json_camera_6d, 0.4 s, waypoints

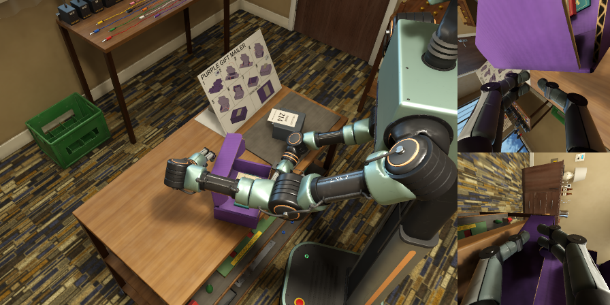R 150 162 1349, -48 84 -26, -17 -38 -91, 12, tips 0 -15 145, 12 14 146, -12 13 146. L -75 31 1261, 28 -12 95, -49 84 25, 12, tips 0 15 145, 12 -14 147, -12 -14 147. Base. Camera 2010, 0 -64 -77
{"right": {"position": [0.150, 0.162, 1.349], "rotation": [0.863, 0.391, -0.321, -0.168, -0.377, -0.911], "gripper": 0.012, "thumb": [0.000, -0.015, 0.145], "index": [0.012, 0.014, 0.146], "middle": [-0.012, 0.013, 0.146]}, "left": {"position": [-0.075, 0.031, 1.261], "rotation": [0.827, 0.532, -0.181, -0.485, 0.838, 0.248], "gripper": 0.012, "thumb": [0.000, 0.015, 0.145], "index": [0.012, -0.014, 0.147], "middle": [-0.012, -0.014, 0.147]}, "base": [0.000, 0.000, 0.000]}

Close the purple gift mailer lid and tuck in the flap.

{"right": {"position": [0.148, 0.162, 1.350], "rotation": [0.861, 0.392, -0.323, -0.172, -0.372, -0.912], "gripper": 0.012, "thumb": [0.000, -0.015, 0.145], "index": [0.012, 0.014, 0.147], "middle": [-0.012, 0.014, 0.147]}, "left": {"position": [-0.014, 0.046, 1.250], "rotation": [0.759, 0.647, -0.066, -0.562, 0.704, 0.433], "gripper": 0.013, "thumb": [0.000, 0.015, 0.146], "index": [0.012, -0.014, 0.147], "middle": [-0.012, -0.015, 0.147]}, "base": [0.000, 0.000, 0.000]}
